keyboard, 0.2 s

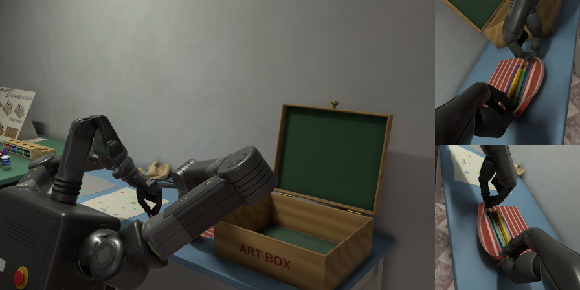R -99 569 1250, 0 100 0, -5 0 100, 0, tips 18 47 121, 24 58 126, 5 50 123, -10 43 56, -22 42 51. L -220 569 1358, 0 100 0, -99 0 -15, 0, tips 18 -51 120, 26 -58 125, 5 -44 119, -10 -43 55, -22 -42 51. Base. Camera 615, 0 25 97, 100 1 0

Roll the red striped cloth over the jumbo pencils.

-
